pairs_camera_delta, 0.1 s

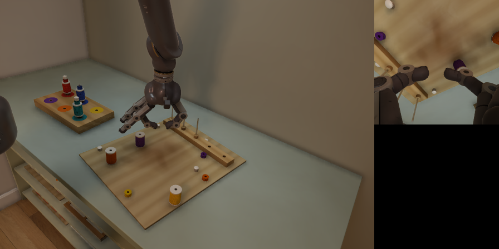R -87 9 901, -9 84 54, -98 1 -18, 25, tips 0 -26 158, 30 125 157, 0 23 160, -30 125 157. Base. Camera 606, 8 -84 -53

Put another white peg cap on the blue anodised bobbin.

position x=+42 y=+28 z=-19 rotation rx=+0.0 ry=+0.4 rz=+0.3 grip=-1 thumb thumb_x=+0 thumb_y=+0 thumb_z=-1 index index_x=+0 index_y=+0 index_z=+0 middle middle_x=+0 middle_y=-1 middle_z=+0 ring ring_x=+0 ring_y=+0 ring_z=+0 | base forward=+0 left=+0 turn_left=+0.0
